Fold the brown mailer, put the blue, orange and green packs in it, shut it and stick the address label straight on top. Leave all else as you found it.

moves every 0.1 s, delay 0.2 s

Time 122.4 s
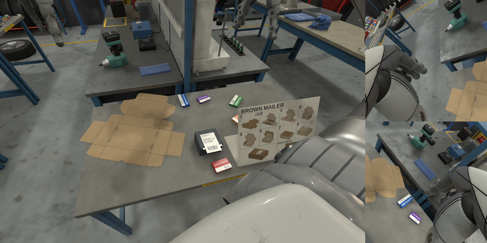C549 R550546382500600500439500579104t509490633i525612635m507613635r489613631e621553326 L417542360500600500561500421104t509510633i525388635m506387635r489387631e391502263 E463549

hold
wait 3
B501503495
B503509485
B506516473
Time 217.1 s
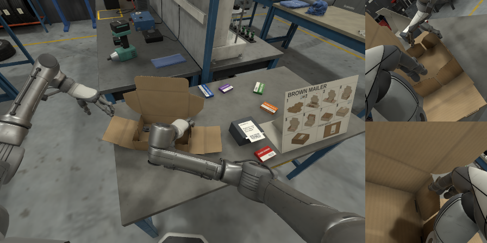C550 R496661363509599514552483584104t508480627i525623630m507625628r488624625e557627296 L405636374514599499401514508103t509509633i525390635m506391635r489456571e378599295 E503549

Rt500500501i500504497
Ri500504497
Ri500504497m500483505
Ri500504497 L492504501t501495501i500502500m500503500
Ri501504497 L472515503t501491501i500505500m500507500
Ri501504497m500482505 L459525503t502489501i500508500m500510500
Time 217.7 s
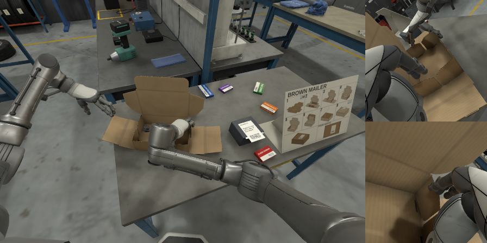C550 R496661363509599514552483584104t507478627i525623630m507625628r488624625e557628296 L405636374514599499401514508104t509510633i526389635m507387636r489456571e378599295 E503549

Ri501504497 L460531503500500501500t502489500i500506499m500511500
Ri500504497 L471535502500500502500t502490500i500503498m500511500
Ri500504497 L485540501500500503500t502490500i500504499m500511500
Ri500504497 L497542500501500503500t501496500i500506500m500511500
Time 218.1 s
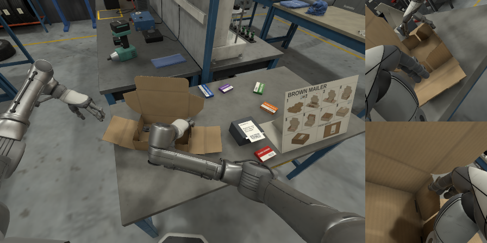C550 R496661363509599514552483584104t507478627i525623630m506625628r488624625e557627296 L390646376515599499401515508082t511497634i525400636m507399636r489456571e379597298 E503549

Ri500504497 L504542499501500503500t501496500i500510500m500505500
Ri500504497m500482505 L510534499501500503500t500497500i500509500m500504500
Rt500503500i500504497 L518519498i500503500
Ri501504497m500481505 L522500498500500500500t500501500m500501500
